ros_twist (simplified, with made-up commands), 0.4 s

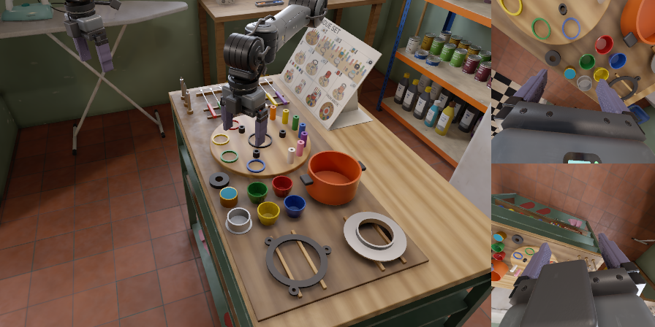R 554 -106 318, 0 0 -100, 0 -100 0, 94. L 440 317 213, 0 0 -100, 0 100 0, 94. Base. Camera 997 779 735, -59 -48 -65, -63 77 0

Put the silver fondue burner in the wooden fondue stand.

right_twist: {linear: {x: 0.000, y: 0.000, z: 0.000}, angular: {x: 0.00, y: 0.00, z: 0.00}}
right_gripper: {position: 0.094}
left_twist: {linear: {x: 0.000, y: 0.000, z: 0.000}, angular: {x: 0.00, y: 0.00, z: 0.00}}
left_gripper: {position: 0.094}
cmd_vel: {linear: {x: 0.057, y: 0.140}, angular: {z: -0.426}}
